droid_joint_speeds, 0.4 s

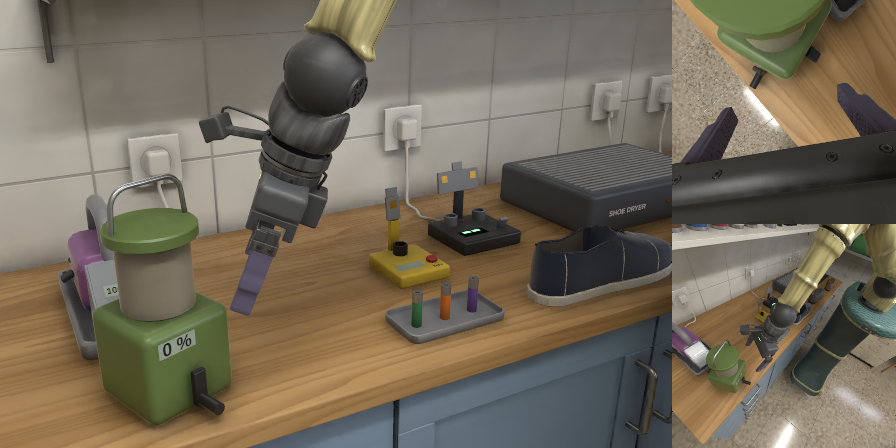R joints 34 53 6 101 113 -8 61, 565 -294 152, 30 -22 -93, -45 -89 7, 110. Torso joints 872. Camera 782 347 460, -42 -84 -36, -89 45 -1

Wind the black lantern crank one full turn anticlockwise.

[-0.65, 0.31, -0.25, -0.44, 0.50, -0.98, 0.57, 0.37, -0.001]
